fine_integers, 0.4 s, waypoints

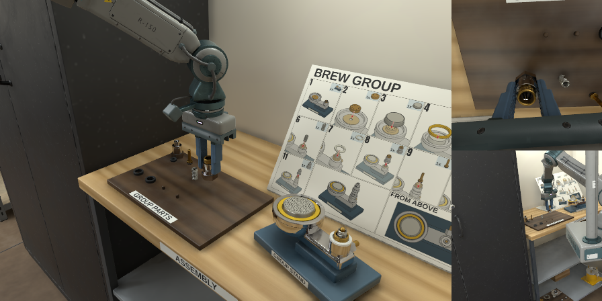R 580 243 81, 0 0 -100, -52 85 0, 28. Camera 412 -429 468, 26 85 -45, 96 -29 0
58042,24341,8075,8510,-30239,70,2847

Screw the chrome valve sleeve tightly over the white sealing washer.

61094,16850,12158,16193,-26864,33,1810
